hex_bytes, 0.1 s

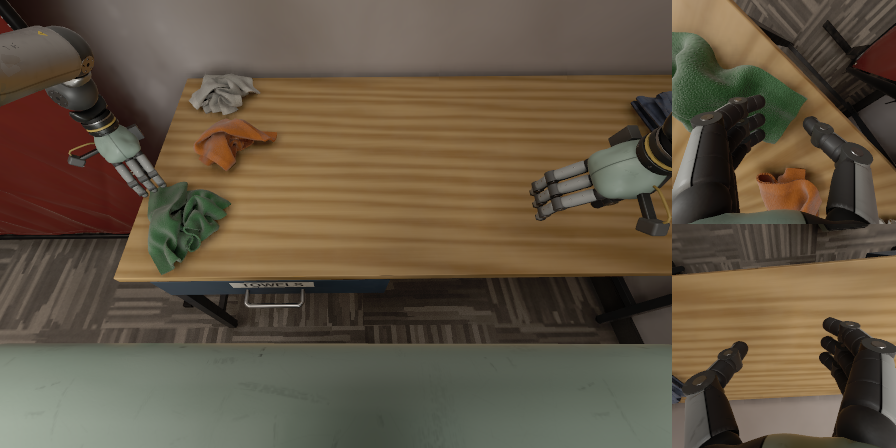R 403 427 286, -1 98 19, -100 -1 -1, 86, tips 0 -53 145, 23 51 146, 0 51 147, -23 51 147. L -464 591 458, 14 97 -17, -60 22 77, 44, tips 0 32 145, 23 -30 147, 0 -30 147, -23 -30 147. Base. Head 0 60. Camera 1427, 0 87 49, 100 0 0

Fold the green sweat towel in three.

80080080080080080052980080080080080080080080080080080080080280D853800800800A66800800800800800800800800800800800800800800800800800
